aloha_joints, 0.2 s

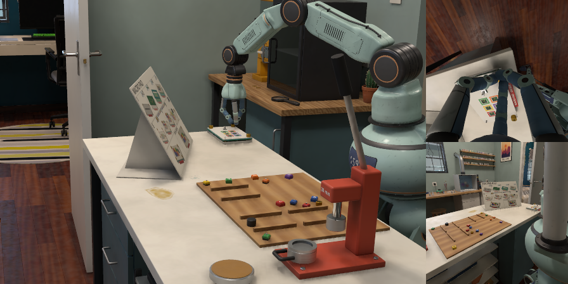R joints 63 59 66 8 52 160, 265 -578 40, 0 -1 -100, -67 74 -1, 4, tips 0 -6 143, 10 -1 145, 3 13 143. Torso joints 285. Base. Camera 1094 1587 590, -32 -91 -26, -95 32 2
[1.106, 1.027, 1.148, 0.145, 0.907, 2.787, 0.03, 0.000, -0.006, 0.143, 0.010, -0.001, 0.145, 0.003, 0.013, 0.143, 0.285, 0.000, 0.000, 0.000]

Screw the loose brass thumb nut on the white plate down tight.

[1.101, 1.047, 1.140, 0.136, 0.905, 2.909, 0.00, 0.000, 0.001, 0.140, -0.007, -0.004, 0.136, 0.006, -0.004, 0.137, 0.285, 0.000, 0.000, 0.000]
